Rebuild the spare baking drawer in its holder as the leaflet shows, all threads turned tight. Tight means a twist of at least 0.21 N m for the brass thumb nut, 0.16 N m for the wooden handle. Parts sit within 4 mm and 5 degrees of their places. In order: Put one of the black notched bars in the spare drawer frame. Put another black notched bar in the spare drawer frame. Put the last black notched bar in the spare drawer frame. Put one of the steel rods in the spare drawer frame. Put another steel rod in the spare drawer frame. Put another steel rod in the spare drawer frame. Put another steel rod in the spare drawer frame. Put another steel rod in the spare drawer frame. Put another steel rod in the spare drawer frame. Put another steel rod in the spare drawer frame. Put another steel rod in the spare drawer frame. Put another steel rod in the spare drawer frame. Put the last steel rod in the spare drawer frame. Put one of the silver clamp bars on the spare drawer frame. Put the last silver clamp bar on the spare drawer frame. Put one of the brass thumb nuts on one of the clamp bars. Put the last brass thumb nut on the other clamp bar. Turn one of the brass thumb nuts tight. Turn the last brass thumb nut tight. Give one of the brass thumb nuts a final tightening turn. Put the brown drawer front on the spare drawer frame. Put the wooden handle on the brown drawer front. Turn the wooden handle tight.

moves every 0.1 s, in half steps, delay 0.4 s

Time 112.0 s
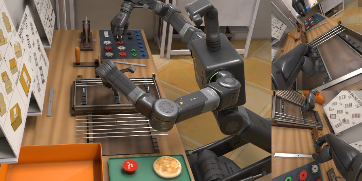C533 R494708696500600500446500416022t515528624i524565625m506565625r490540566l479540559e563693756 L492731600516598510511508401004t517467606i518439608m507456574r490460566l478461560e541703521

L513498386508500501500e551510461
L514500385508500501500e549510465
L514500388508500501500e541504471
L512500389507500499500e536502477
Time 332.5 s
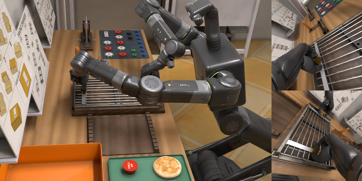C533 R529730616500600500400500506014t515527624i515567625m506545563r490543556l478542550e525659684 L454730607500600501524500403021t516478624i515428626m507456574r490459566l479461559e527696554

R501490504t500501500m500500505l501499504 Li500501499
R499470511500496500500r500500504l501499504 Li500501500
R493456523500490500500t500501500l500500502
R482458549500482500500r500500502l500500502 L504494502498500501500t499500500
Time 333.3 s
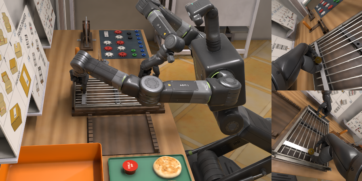C533 R527724620500600500400500501022t515521624i515572625m507543574r490540565l478539559e526657689 L454730607500600501524500403021t516478624i515428626m507456574r490459566l479461559e527696554

R460476605501460502500 L506496501501412502500
R458476606501460502500 L503498500502412499500e510456490
R455476606500460500500 L501498502502410499500
R455476606500460500500 L500496500501408502500
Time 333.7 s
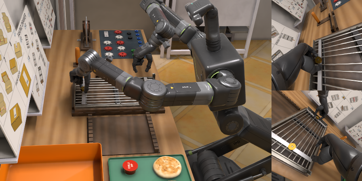C533 R519719639500600500403500477022t515521624i515572625m507543574r490540566l478539560e532665719 L454730607500600499558499419021t515478624i515428626m507456574r490459566l479461559e529695545

R457476604501460502500 L502496499501424502500
R458476606501458502500 L502496499501456502500
R459478600501460502500e544528524
R459478598501460502500e531514514
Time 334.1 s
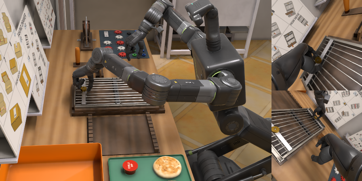C533 R510715661501600500413500450022t515521624i515572625m507543574r490540566l478539560e549681746 L455730607500600499595500469021t515478624i515428626m507456574r490459566l479461559e532686541

R465478588501464502500
R472482572501472502500
R483488546503482500500
R493492521502490499500
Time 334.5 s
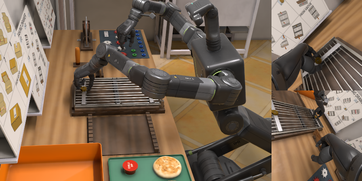C533 R500710683500600499431500428022t515521624i515572625m507543574r490540566l478539560e562691755 L454729607499600500600501496021t515478624i515428626m507456574r490459566l479461559e531682545

hold
hold
hold
hold
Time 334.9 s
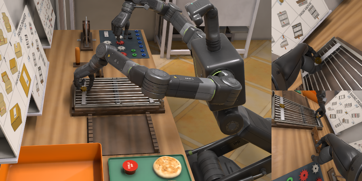C533 R494707696500600500445500417022t515521624i515572625m507543574r490540566l478539560e564692756 L454729607499600500600501496021t515478624i515428626m507456574r490459566l479461559e531682545

L502500496502502499500t500496500i500505500
L502500496500504497500t500495500i500506500
Li500506500
L502498499500506500500t500496500i500506500
L502498499500512500500t500501500i500502499
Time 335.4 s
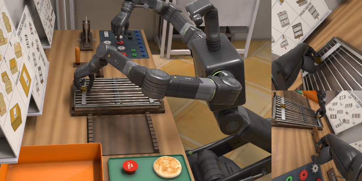C533 R494707696500600500445500416022t515521624i515572625m507543574r490540566l478539560e564692756 L454729607499600500600501496021t515478624i515428626m507456574r490459566l479461559e531682545

L503498498500516500500t501487497i502514496m500500499r500500499l500500499
L503498498501520502500t503474491i505527489m500500497r500500497l500500497
L503498498501520502500t504465485i507535483e501504492
L503496500500520500500m500500497r500500497
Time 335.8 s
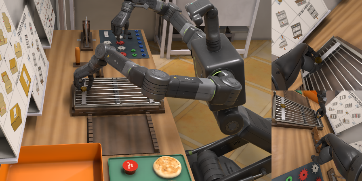C533 R494707696500600500445500416022t515521624i515572625m507543574r490540566l478539560e564692756 L454730607501600500600499493014t515474624i515433626m507456574r490459566l479461559e531683545

L503496500500520500500m500500497r500500497l501499498
L502496499502522499500i506534484m500500497l501499498
L503496498502522499500m500500497r500500497l501499498
L502496499501520502500m500500497r500500497l500500498
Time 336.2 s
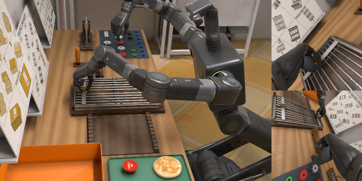C533 R494707696500600500445500416022t515521624i515572625m507543574r490540566l478539560e564692756 L454730607500600500598500480010t516471624i517436625m507456572r490459564l479461557e532684542

R502498499 L503496500501520502500
L503496500500520500500t500468486m500500497r500499497l500500498
L503496500500522500500
L503496500500522500500t498468486m500500497l500499498
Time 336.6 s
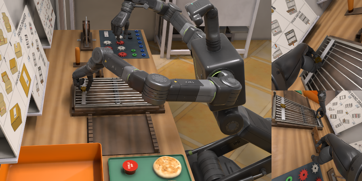C533 R494707696500600500445500416022t515521624i515572625m507543574r490540566l478539560e564692756 L454730607501600500594499465009t518470624i515436625m507456568r490459561l479460555e532686541

L504496499502520499500
L504498499500520500500t497468486m500499498r500499499l500499499
L503496498500520500500
L503496498500516500500
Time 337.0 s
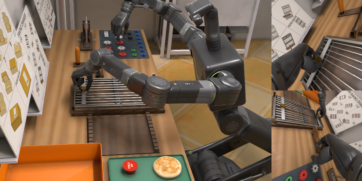C533 R494707696500600500445500416022t515521624i515572625m507543574r490540566l478539560e564692756 L454730607500600500587500452009t520470624i515436625m507456565r490459558l479460552e532688540

L503498498500512500500t495468486i507534483r499499499l500499500
L504496499500510500500
L504496499502508499500
L503498498500498500500t493469486
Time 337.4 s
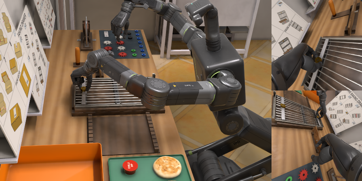C533 R494707696500600500445500416022t515521624i515572625m507543574r490540566l478539560e564692756 L454730607500600500580500440009t521470624i515436625m507455563r490458557l478459551e531691540

hold
hold
Lt492468486i507535483
hold
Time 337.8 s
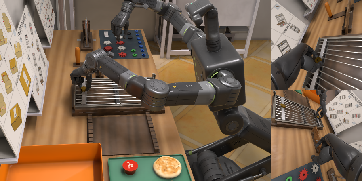C533 R494707696500600500445500416022t515521624i515572625m507543574r490540566l478539560e564692756 L454730607501600500576500435009t521470624i515436625m507455563r490457556l478458551e531692540

hold
Rt500496501i501506502m499500506
Rt499485502i501513502m499503522 Lt491468486i507535482
Rt500474501i504523501m498525544
Rt500472498i505526498m500557544
Rt500480497i506518498m501559528
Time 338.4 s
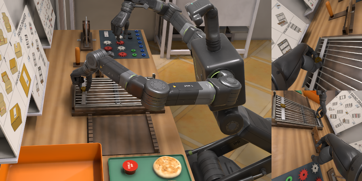C533 R494707696500600500445500416022t515521624i515572625m507543574r490540566l478539560e564692756 L454730607500600500577500437009t521470624i515436625m507455563r490457556l478458551e531691540

Ri505510498m502534508 Lt491468486
Rm501515500
hold
hold
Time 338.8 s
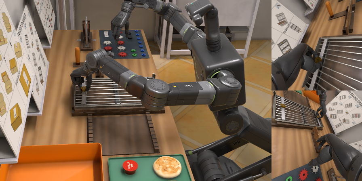C533 R494707696500600500445500416081t515494625i520600626m504579624r490540566l478539560e564692756 L454730607500600500577500437010t520470624i515436625m507455563r490457556l478458551e531691540

Rm500502499 Lt491468486i507536482
Lt494477491i505526489
Lt498493498i502508498
Lt501500500i500499500
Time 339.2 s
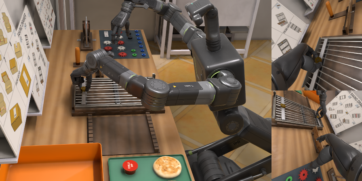C533 R494707696500600500445500416096t515488623i523605625m506605626r490540566l478539560e563692756 L454730607500600500577500437010t518470624i515436625m507455563r490457556l478458551e531691540

Lt500501500i500499500
Lt499502500i500499500
Lt499502500i500499500
Lt499507500i500495500m500501502r500501502l500501501
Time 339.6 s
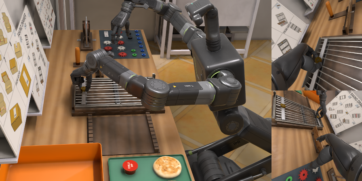C533 R494707696500600500445500416096t515488623i523605625m506606625r490540566l478539560e563692756 L454730607500600500577500437011t519471624i515435625m507455563r490457556l478458551e531691540

Lt498506500i500493500m500501506r501503503l501502503
Lt497505500i500495500m499500507r500502506l501502506
Li500499500m499500506r500501504l501501503
R500498497500502500500t500508501i500496501m500496500 L502492499t498500500m500500506r500500503l500500502
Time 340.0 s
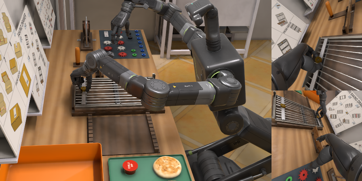C533 R494707696500600500445500416096t515488623i523605625m506606625r490540566l478539560e563692756 L454730607500600500577499436015t518473624i515433626m507455563r490457556l478458551e531692540

R493500491500510500500t500513501i500491500m500490500 L502470499m500500502r500500502l500500502
R482504481500518500500t500515501i500489500m500487500 L503442498m500500502r500500502
R472508474501526502500t500513500i500492499m500487500 L510416490m500500502r500500502
R464510467501532502500t500513500i500491499m500487500 L518406478m500500502r500500502l500500502
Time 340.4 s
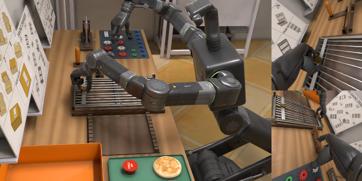C533 R494707696500600500445500416096t515488623i523605625m506606625r490540566l478539560e564692756 L454730607500600500577499436023t516479624i515427626m506456570r490460561l479460556e531692540

R462512464500536500500t500514500i500488500m500488500 L536418452500502500500r500500502e525462463
R462512464500538500500t500515500i500487500m500488500 L552442429m500500501r500500502e537476433
R462512464501538502500t500512500i500487500m500488500 L562470414500502500500l501501501e546490416
R462510464500538503500t500509500i500488500m500488500 L568488412
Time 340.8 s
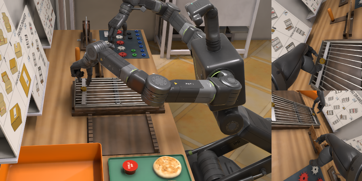C533 R489709693500600500434500425072t515505624i523592625m506592625r490540566l478539560e561691755 L455717606500600500577500436022t515479624i515428626m506456573r490460564l478460558e532687541

R462510464500538503500t500508500i500488500m500488500 L570496410500502500500
R461514467501538502500t500501500i500499500m500499500 L568502412
R460512468500538500500t501514497i500494499m500494498r500500498l501500498 L567500410502504499500
R461512467500536500500t500502500i500496500m500496500r500500501l501500500 L568500409
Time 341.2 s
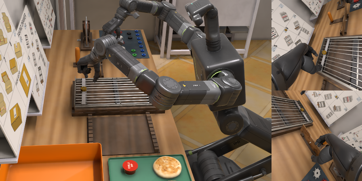C533 R481712685501600500416501446040t515521624i523576625m506576625r490540566l478539560e555688751 L466707591500600500576500435022t515479624i515428626m506456574r490460566l479461559e539682529

R468510469501532502500t501508498i500495499m500495499r500500499l500500499 L567500410e574512435
R473514475501526502500t502517494i499490497m500490497r500500498l500501498e468486469 L568498409499502498500e576514441
R483522485501518502500t500500501i501500500m501500500r500500501l500500501 L568498412e578516447
R492526493t500506499i500497500m500497500r500500499l500500499 L568498412499502498500
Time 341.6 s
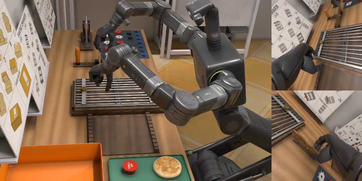C533 R472715678501600500404500471023t515530623i523568625m506568624r490540565l479539559e547685745 L480707573499600500575501434022t515479624i515428626m506456574r490460566l479461560e552685511

R500520497500504500500t499487504i501505502m500505503r500500502l500500501 L568498412
Rl500500501 L566498413502504499500
Rm500503501 L563498415
R501498502 L560498421
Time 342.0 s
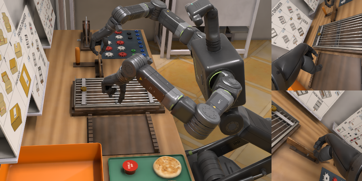C533 R467719674500600501401500487008t516539622i523562624m506562623r490540565l479539559e540682739 L494708555499600500574501433022t515479624i515428626m506456574r490460566l479461560e569689499

L548498438499502498500
L534498459
L517498479
L506498495
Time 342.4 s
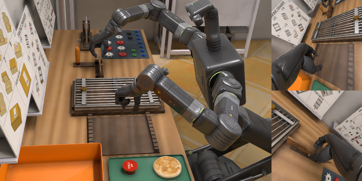C533 R467721673500600501401500488021t515529624i524565625m506565625r490540566l478539560e540683739 L508707536499600501573501432022t515479624i515428626m506456574r490460566l479461560e586693491

hold
hold
hold
hold
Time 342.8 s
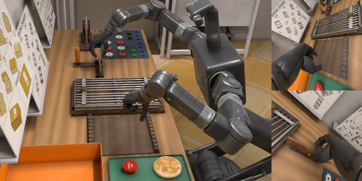C533 R467721673500600501401500488022t515529624i524566625m506565625r490540566l478539560e540683739 L514708529500600501573501431022t515479624i515428626m506456574r490460566l479461560e594696489

hold
R502498503
L501498504
hold
R501498502
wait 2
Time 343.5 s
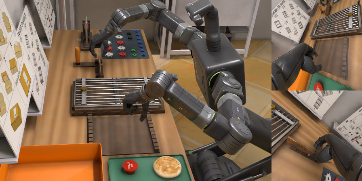C533 R467721674500600501401500488022t515529624i524566625m506565625r490540566l478539560e540683739 L514708529500600500573500431022t515479624i515428626m506456574r490460566l479461560e594696489

R501506502
R502520503498500501500
R504530502
R503532500
R503524500
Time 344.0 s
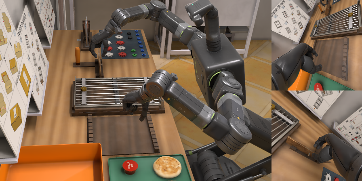C533 R467721674500600501401500488022t515529624i524566625m506565625r490540566l478539560e540683739 L514708529500600500573500431022t515479624i515428626m506456574r490460566l479461560e594696489

R501510502
hold
Rt500501500
Rt500506500i500496500m500495500
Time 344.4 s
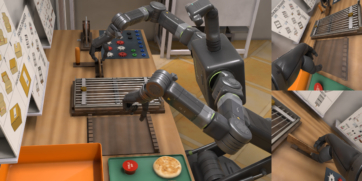C533 R467728674500600500401500488022t515529624i524566625m506565625r490540566l478539560e540686740 L514708529500600500573500431022t515479624i515428626m506456574r490460566l479461560e594696489

hold
Rt500505500i500496500m500495500
Rt500505500i500496500m500495500
Rt500505500i500496500m500495500
Ri500495500m500495500
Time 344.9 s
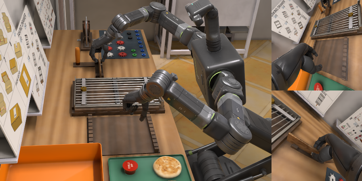C533 R467728674500600500401500488017t515531625i524564625m506563625r490540566l478539560e540687740 L514708529500600500573500431022t515479624i515428626m506456574r490460566l479461560e594696489

Rt500505500i500495500m500495500
Rt499500500i500495500m500499500
Ri500495500m500500499
Rt500506498i499499499m500497498
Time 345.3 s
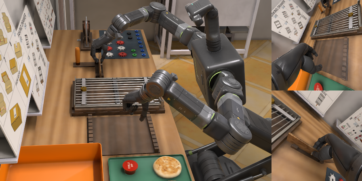C533 R467728674500600500401500488006t515537625i524559625m506557625r490540566l478539560e540687740 L514708529500600500573500431022t515479624i515428626m506456574r490460566l479461560e594696489

Rt501513496i499498498m500495498r500500498l501500498
Rt501515495i499497498m500494498r500500497
Rt501513496l501500497
Ri499495498r500500497l501500497
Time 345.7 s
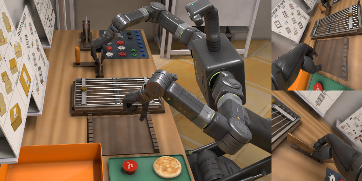C533 R467728674500600500401500488004t515536625i524555626m506556625r490540566l478539560e540687740 L514708529500600500573500431022t515479624i515428626m506456574r490460566l479461560e594696489

R501488502t501511496m499493497r500500497
R501472502r500500497l500500498
R502452499r500500497l500500498
R503436500e498474491
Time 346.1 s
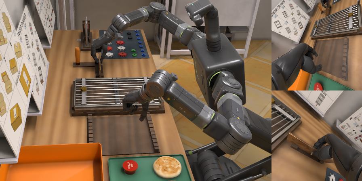C533 R467728674500600500401500488002t515539625i524556625m507556626r490540563l479539557e540687740 L514708529500600500573500431022t515479624i515428626m506456574r490460566l479461560e594696489

R512432493499500498500i499496499r500501497l500501498e500466487
R525438480500500497500
R546460462502500493500
R565478444501500489500r499501498l500501498
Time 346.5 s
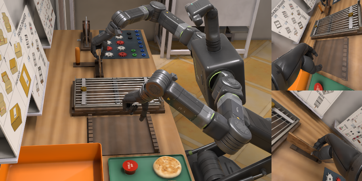C533 R467722674500600500401500488002t515539625i524555625m507555625r490540560l479539554e540685740 L514708529500600500573500431022t515479624i515428626m506456574r490460566l479461560e594696489

R580490433500500487500
R586494428502500486500
R588494427502500486500r500502499l500501499e483466465
R589494426502500486500
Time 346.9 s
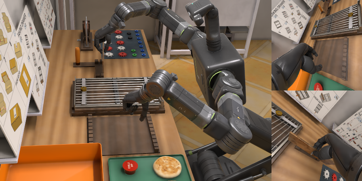C533 R474712668503600500401503488002t515539625i524556625m507555625r490541558l479540553e540679737 L514708529500600500573500431022t515479624i515428626m506456574r490460566l479461560e594695489

R586494428502500486500
R588494427501500484500
R586494428501500484500
R586494428502500486500e481462436
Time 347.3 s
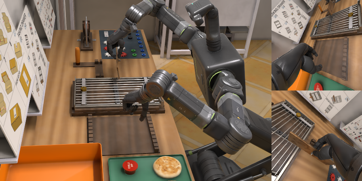C533 R492712653513599501402513488002t516539625i524556625m507555625r490542556l478542551e536674731 L514708529500600500573500431022t515479624i515428626m506456574r490460566l479461560e594695489

R588494427502500486500e483460429
R588494427501500484500e485464425
R583494431499498486500
R573496438500498487500
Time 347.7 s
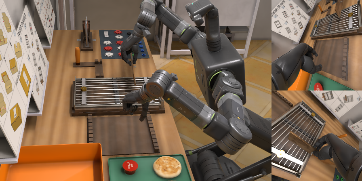C533 R511711638523597503403523488002t516539625i524556625m507555625r490543556l478542550e532667720 L514708529500600500573500431022t515479624i515428626m506456574r490460566l479461560e594695489

R556502454500500490500
R536514472
R519516488
R506506498500500497500
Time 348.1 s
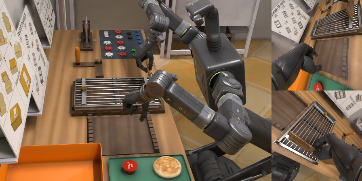C533 R529711623532595504406532488002t516539625i524556625m507555625r490543556l478542550e529659705 L514708529500600500573500431022t515479624i515428626m506456574r490460566l479461560e594695489

hold
hold
hold
hold
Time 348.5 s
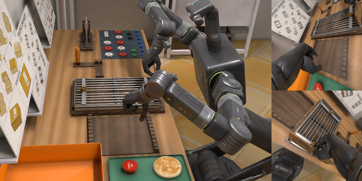C533 R536713617535594504407535488002t516539625i524556625m507555625r490543556l478542550e527658697 L514708529500600500573500431022t515479624i515428626m506456574r490460566l479461560e594695489

hold
R502498503498500501500
R502498503497496500500
R502498503496494501500
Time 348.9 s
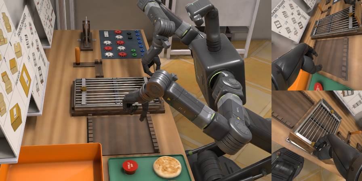C533 R535713617536593505407536488002t516539625i524556625m507555625r490543556l478542550e527658696 L514708529500600500573500431022t515479624i515428626m506456574r490460566l479461560e594695489

R501498504496492501500
R502498503494492499500
R502500503
R502504503
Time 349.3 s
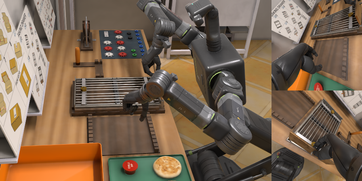C533 R536714617536593504408536486002t516539625i524556625m507555625r490543556l478542550e527658697 L514708529500600500573500431022t515479624i515428626m506456574r490460566l479461560e594695489

R501506502
R501506502
R501506502
R502506503t501511497m499493496
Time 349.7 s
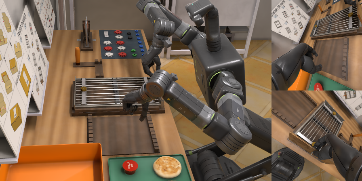C533 R536714618536593503408536482002t516539625i524556625m507555625r490543556l478542550e527660699 L514708529500600500573500431022t515479624i515428626m506456574r490460566l479461560e594695489

R502496503
hold
hold
hold
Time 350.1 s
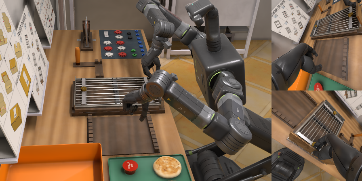C533 R535716617536593503408536482002t516539624i524556625m507555625r490543556l478542550e526661699 L514708529500600500573500431022t515479624i515428626m506456574r490460566l479461560e594695489

hold
hold
hold
hold
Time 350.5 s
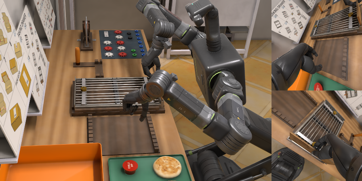C533 R536716618536593503408536482002t516539625i524556625m506555625r490543556l478542550e526661699 L514708529500600500573500431022t515479624i515428626m506456574r490460566l479461560e594695489

R500496500
R497496500
R496498501
R494498502
R494498502501500502500
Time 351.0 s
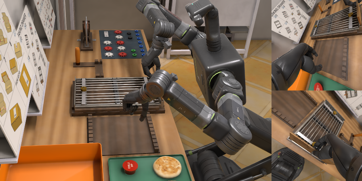C533 R536716618536593503408536482002t516539625i524556625m506555625r490543556l478542550e526661699 L514708529500600500573500431022t515479624i515428626m506456574r490460566l479461560e594695489

R501496502499500508500
R510496503498500514500
R515494503498500520500
R517496502498500520500
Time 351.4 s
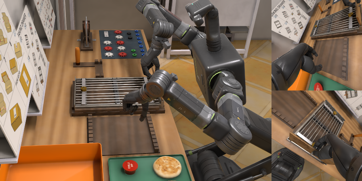C533 R535716617536593503408536482002t516539625i524556625m506555625r490543556l478542550e526661699 L514708529500600500573500431022t515479624i515428626m506456574r490460566l479461560e594695489

R515498503498500517500
R514500505498500514500
R512498503498500514500
R512498503498500514500
